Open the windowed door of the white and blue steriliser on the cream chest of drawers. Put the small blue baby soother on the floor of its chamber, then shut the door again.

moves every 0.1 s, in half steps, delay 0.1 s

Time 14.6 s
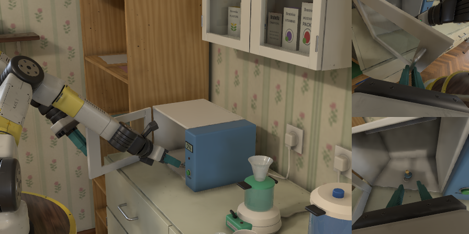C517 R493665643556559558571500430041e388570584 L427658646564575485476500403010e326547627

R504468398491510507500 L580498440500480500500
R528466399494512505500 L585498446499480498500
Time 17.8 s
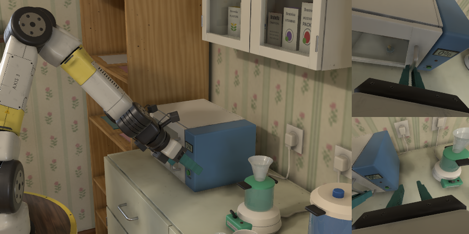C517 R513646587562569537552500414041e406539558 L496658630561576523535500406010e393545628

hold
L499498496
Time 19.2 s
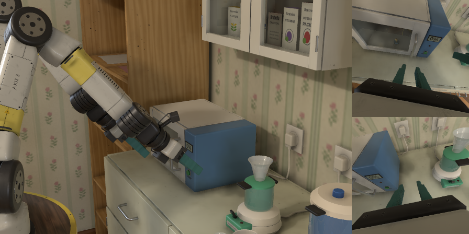C517 R513646587562569537552500414041e406539558 L474647622562575523534500406030e373530612

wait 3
L500496497
hold
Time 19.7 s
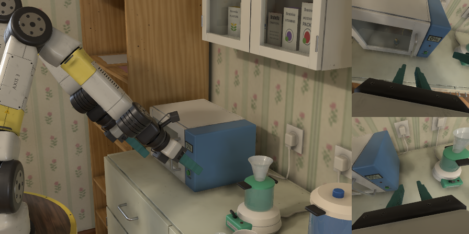C517 R513646587562569537552500414041e406539558 L474647622562576523534500406030e373530612

hold
hold
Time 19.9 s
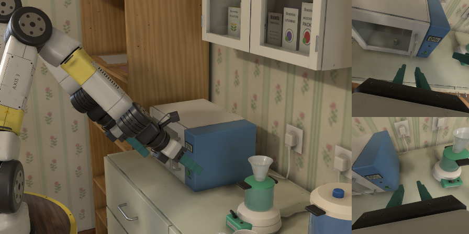C517 R513646587562569537552500414041e406539558 L474647622562575523534500406030e373530612

hold
hold
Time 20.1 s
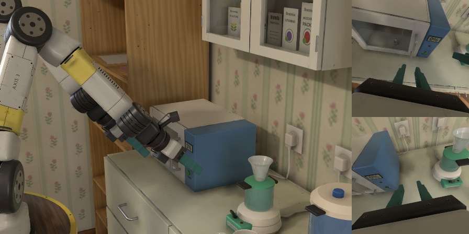C517 R513646587562569537552500414041e406539558 L474647622562575523534500406030e373530612

hold
hold
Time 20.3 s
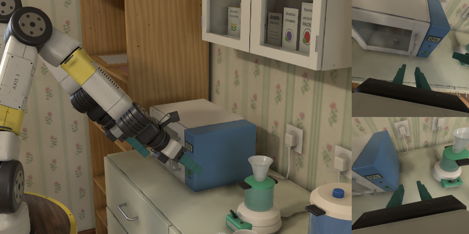C517 R513646587562569537552500414041e406539558 L474647622562575523534500406030e373530612

hold
hold
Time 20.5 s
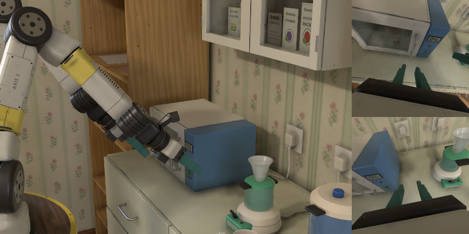C517 R513646587562569537552500414041e406539558 L474647622562575523534500406030e373530612

done
